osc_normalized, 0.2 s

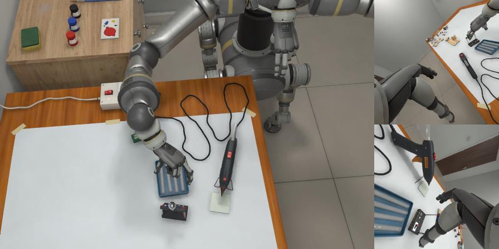R 799 -398 117, 43 -13 -89, 37 93 4, 81, tips 13 -11 103, 20 89 104, 5 90 105, -8 34 55, -18 32 51. L 551 -82 295, 0 0 -100, -100 0 0, 81, tips 13 11 103, 20 -89 104, 5 -90 105, -8 -33 56, -18 -33 50. Camera 1249 -363 1116, -53 2 -85, 7 100 -3

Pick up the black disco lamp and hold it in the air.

[0.146, 0.008, -0.232, -0.051, -0.029, 0.120, -1.00, 0.000, 0.000, 0.000, 0.000, 0.000, 0.000, 0.000, 0.000, 0.000, 0.000, 0.000, 0.000, 0.000, 0.000, 0.000, 0.000, 0.000, 0.000, 0.000, 0.000, 0.000, -1.00, 0.000, 0.000, 0.000, 0.000, 0.000, 0.000, 0.000, 0.000, 0.000, 0.000, 0.000, 0.000, 0.000, 0.000, 0.000]
